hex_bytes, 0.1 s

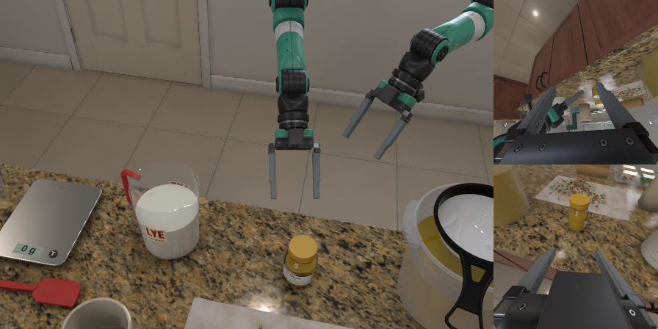R 114 781 705, 2 60 -80, -100 0 -2, 80. L 270 729 812, -50 76 -40, 63 0 -78, 80. Base. Camera 1765, 1 70 71, 100 -1 0

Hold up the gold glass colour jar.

800800800800800800000800800800800800800000895822800
